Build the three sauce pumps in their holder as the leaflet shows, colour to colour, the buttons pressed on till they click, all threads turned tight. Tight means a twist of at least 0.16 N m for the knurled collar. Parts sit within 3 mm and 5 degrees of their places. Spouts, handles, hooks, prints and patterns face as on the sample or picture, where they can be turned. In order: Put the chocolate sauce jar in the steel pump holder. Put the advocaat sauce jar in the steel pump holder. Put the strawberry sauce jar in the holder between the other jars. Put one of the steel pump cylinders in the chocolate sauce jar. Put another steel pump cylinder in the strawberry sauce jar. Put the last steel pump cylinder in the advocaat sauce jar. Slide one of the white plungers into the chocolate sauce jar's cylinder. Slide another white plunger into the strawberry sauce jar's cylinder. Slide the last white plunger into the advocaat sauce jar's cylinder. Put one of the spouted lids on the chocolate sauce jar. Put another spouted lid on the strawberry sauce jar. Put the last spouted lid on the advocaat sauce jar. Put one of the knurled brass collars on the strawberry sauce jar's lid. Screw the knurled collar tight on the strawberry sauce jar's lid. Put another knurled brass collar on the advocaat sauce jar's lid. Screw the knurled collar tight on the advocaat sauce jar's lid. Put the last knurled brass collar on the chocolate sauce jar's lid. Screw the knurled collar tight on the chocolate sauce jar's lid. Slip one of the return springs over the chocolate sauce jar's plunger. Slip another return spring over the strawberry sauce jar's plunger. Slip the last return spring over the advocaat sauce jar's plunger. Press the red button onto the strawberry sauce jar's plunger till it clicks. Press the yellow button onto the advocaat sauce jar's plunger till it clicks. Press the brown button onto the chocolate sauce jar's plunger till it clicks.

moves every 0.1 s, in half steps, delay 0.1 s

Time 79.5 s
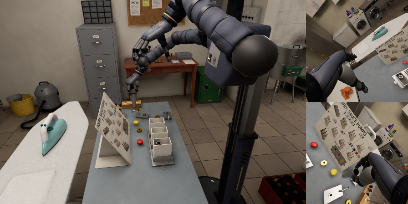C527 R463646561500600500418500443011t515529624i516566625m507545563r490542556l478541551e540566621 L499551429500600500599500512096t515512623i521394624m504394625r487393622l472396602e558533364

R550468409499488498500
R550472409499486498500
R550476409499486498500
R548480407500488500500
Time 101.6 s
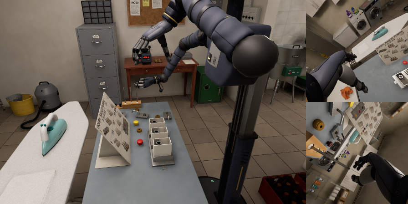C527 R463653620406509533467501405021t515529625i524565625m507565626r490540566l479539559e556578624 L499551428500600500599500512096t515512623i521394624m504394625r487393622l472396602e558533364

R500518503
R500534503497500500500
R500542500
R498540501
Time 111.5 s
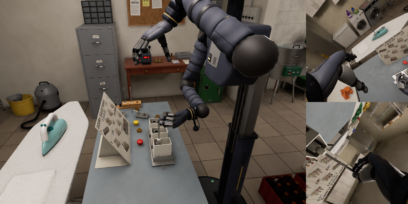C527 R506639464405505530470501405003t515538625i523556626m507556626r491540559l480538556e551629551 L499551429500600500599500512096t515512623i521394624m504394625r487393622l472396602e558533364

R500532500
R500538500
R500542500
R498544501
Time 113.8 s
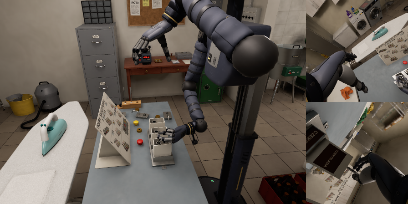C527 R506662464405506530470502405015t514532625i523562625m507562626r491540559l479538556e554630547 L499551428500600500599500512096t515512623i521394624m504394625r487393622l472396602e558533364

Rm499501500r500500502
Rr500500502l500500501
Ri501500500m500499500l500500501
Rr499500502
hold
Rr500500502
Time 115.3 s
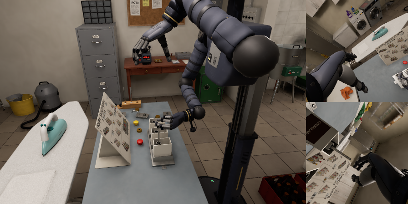C527 R503645473405506530470502405021t515529624i524565625m506565625r490540566l479539560e550628558 L499551428500600500599500512096t515512623i521394624m504394625r487393622l472396602e558533364

R460466609500502500500e480462606
R463472610e486454607
R460478609e492446604
R460482609e496440601
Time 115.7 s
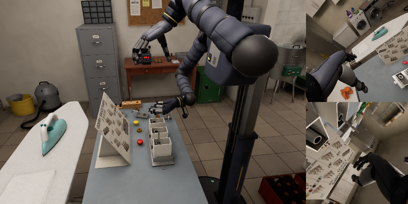C527 R494638497405507531470502405021t515529624i524565625m506565625r490540566l479539560e546620581 L499551429500600500599500512096t515512623i521394624m504394625r487393622l472396602e558533364

R461484611e501432597
R459486612e507428592
R459490612497502500500e512424585
R459492612e516422574
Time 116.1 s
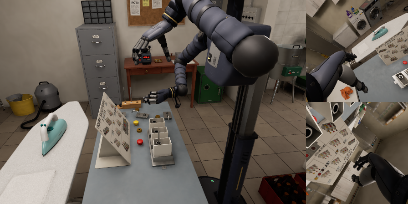C527 R485634522405507531469501405021t515529624i524565625m506565625r490540566l479539560e546605603 L499552429500600500599500512096t515512623i521394624m504394625r487393622l472396602e558533364

R458494611e520420566
R458498611e522424556
R459502612e523430548
R459504612e521434539
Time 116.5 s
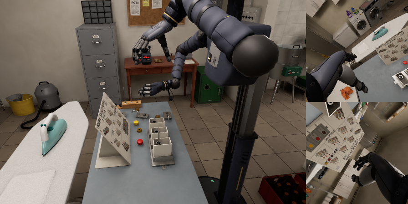C527 R476634546405507531469501405021t515529624i524565625m506565625r490540566l479539560e550588618 L499551429500600500599500512096t515512623i521394624m504394625r487393622l472396602e558533364

R459508612
R461510611499502498500
R461514611
R460516609
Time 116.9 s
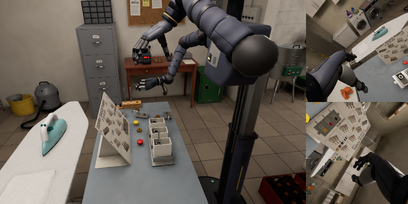C527 R468635571405508532468500405021t515529624i524565625m506565625r490540566l479539560e555575625 L499551429500600500599500512096t515512623i521394624m504394625r487393622l472396602e558533364

R460522609
R460528609
R461534608
R462540603499502498500
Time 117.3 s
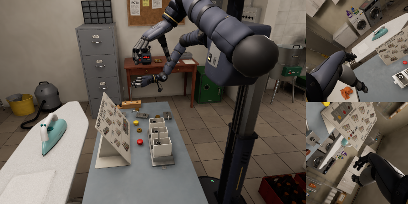C527 R459641595405507532468501405021t515529624i524565625m506565625r490540566l479539560e556572626 L499551429500600500599500512096t515512623i521394624m504394625r487393622l472396602e558533364

R464548596
R469550586
R477540564
R486528540
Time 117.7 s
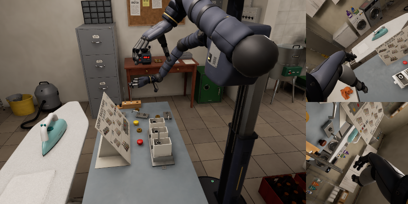C527 R452651615406508532468500405021t515529624i524565625m506565625r490540566l479539560e552579623 L499551429500600500599500512096t515512623i521394624m504394625r487393622l472396602e558533364

R495514519
hold
hold
hold
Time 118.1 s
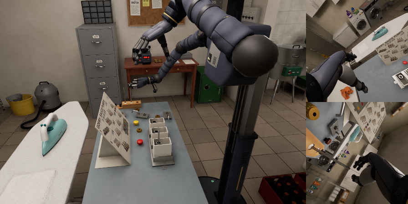C527 R451653619406508532468500405021t515529624i524565625m506565625r490540566l479539560e550583620 L499551429500600500599500512096t515512623i521394624m504394625r487393622l472396602e558533364

R498516501
R496534501
R497542500
R500540500
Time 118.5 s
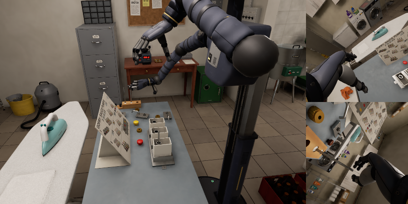C527 R450658619406508532468500405021t515529624i524565625m506565625r490540566l479539560e549586618 L499551429500600500599500512096t515512623i521394624m504394625r487393622l472396602e558533364

R502530499
R502518499
R500508500
hold
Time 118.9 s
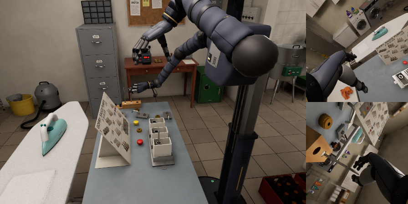C527 R450664619406508532468500405021t515529624i524565625m506565625r490540566l479539560e547592614 L499551429500600500599500512096t515512623i521394624m504394625r487393622l472396602e558533364

hold
R500500500499500498500
hold
hold
R501498502
R501498502501500502500
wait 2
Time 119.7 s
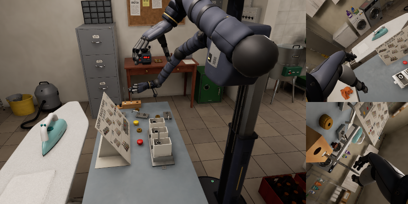C527 R450664619406509532468500405021t515529624i524565625m506565625r490540566l479539560e546592614 L499551429500600500599500512096t515512623i521394624m504394625r487393622l472396602e558533364

Rt500503500i500495500m500495500
hold
Rt500503501i500495500m500495500
Rt500503501i500494500m500495500
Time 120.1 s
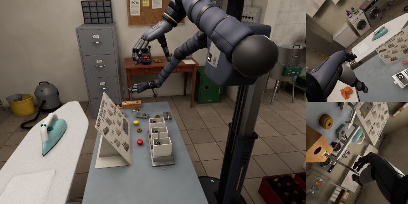C527 R450664619406508532468500405014t515532624i524560625m506560625r490540566l479539560e546592614 L499551429500600500599500512096t515512623i521394624m504394625r487393622l472396602e558533364

Rt500504500i500495500m500495500
Rt500506500i499494500m500495500
Rt500506500i499494500m500495500
Rt500503499i499498499m500499499
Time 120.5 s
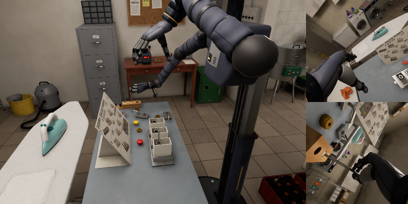C527 R450664619406508532468500405006t515535625i524555626m506555626r490540566l479539560e546592614 L499551429500600500599500512096t515512623i521394624m504394625r487393622l472396602e558533364

Rt501508497i499496498m500497498r500501498l500500499
Rt501514495i499494497m500495497r500500497l501500497
Rt502515495i499493497m499493497
Rt501515495i498491497m499492496r500500497l501501497
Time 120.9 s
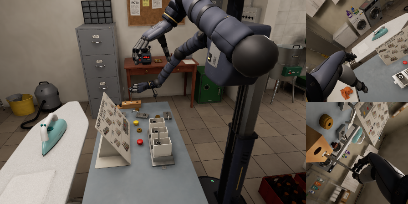C527 R450664619406508532468500405004t515536624i524555626m507555625r491540564l479539558e546592614 L499551429500600500599500512096t515512623i521394624m504394625r487393622l472396602e558533364

Rr500500497l501500497
Ri498492497
Rr500500497l500500498
Rm500493497l501499502
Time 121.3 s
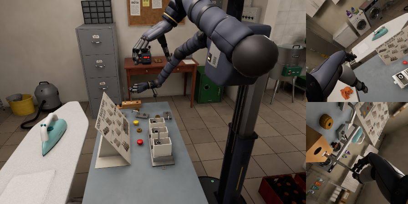C527 R450664619406508532468500405003t515536624i524554626m506554625r491540561l480539555e546592614 L499551429500600500599500512096t515512623i521394624m504394625r487393622l472396602e558533364

Ri498493498
hold
Ri498493497
Rl501499501
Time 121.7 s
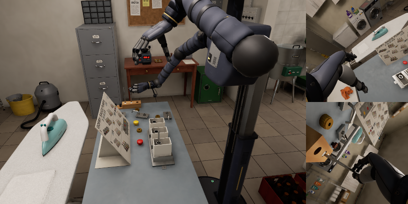C527 R450664619406508532468500405003t515536624i524554626m507554626r491540559l480538556e546592614 L499551429500600500599500512096t515512623i521394624m504394625r487393622l472396602e558533364

hold
hold
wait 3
R502496499
R502492499
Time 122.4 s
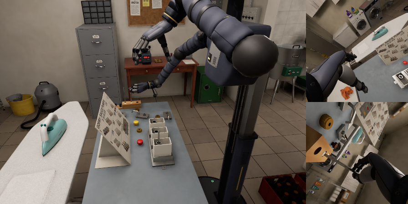C527 R450664619406508532468500405003t515536624i524554626m507554626r491540559l480537557e546592614 L499551429500600500599500512096t515512623i521394624m504394625r487393622l472396602e558533364

R501484502
R500476500
R500460500e504462525
R502446493
